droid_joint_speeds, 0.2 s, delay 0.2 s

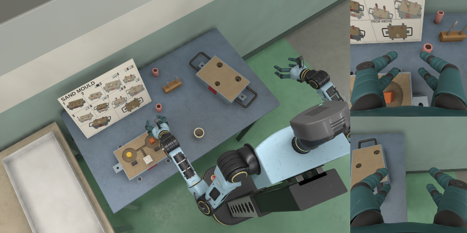R joints -20 39 12 135 34 -59 102, 476 -298 1083, 78 14 -61, 17 -99 0, 75, tips 19 -46 131, 19 46 131, -19 46 131, -19 -46 131. L joints -25 17 24 119 29 -47 86, 454 431 986, 79 12 -60, 16 -99 0, 40, tips 19 28 131, 19 -28 131, -19 -28 130, -19 28 131. Torso joints 847. Base. Camera -15 494 2324, 32 -12 -94, -35 -94 0

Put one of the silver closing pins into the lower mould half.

[0.00, 0.00, 0.00, 0.00, 0.00, 0.00, 0.00, 0.33, 0.000, 0.000, 0.000, 0.000, 0.000, 0.000, 0.000, 0.000, 0.000, 0.000, 0.000, 0.000, 0.61, -0.19, -0.41, -0.43, -0.39, 0.04, 0.04, 0.63, 0.000, 0.021, 0.008, 0.000, -0.029, 0.008, 0.000, -0.026, 0.008, 0.000, 0.026, 0.007, 0.000, 0.000, 0.000, 0.00]
